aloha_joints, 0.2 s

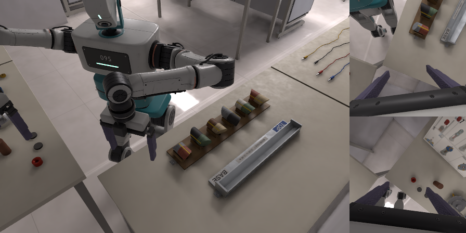R joints 119 30 -102 78 -66 98 -134, 513 -179 259, 0 0 -100, 0 -100 0, 128. L joints 121 48 -102 99 -68 98 -130, 446 243 240, 0 0 -100, 0 100 0, 128. Torso joints 363. Base. Camera 834 535 874, -65 -24 -72, -32 95 -3
[2.116, 0.838, -1.787, 1.724, -1.186, 1.710, -2.268, 1.00, 2.076, 0.527, -1.787, 1.354, -1.157, 1.709, -2.333, 1.00, 0.363, 0.000, 0.000, 0.000]

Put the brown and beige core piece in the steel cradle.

[2.117, 0.843, -1.786, 1.727, -1.186, 1.711, -2.269, 1.00, 2.075, 0.520, -1.787, 1.350, -1.157, 1.709, -2.331, 1.00, 0.363, 0.001, 0.000, 0.082]
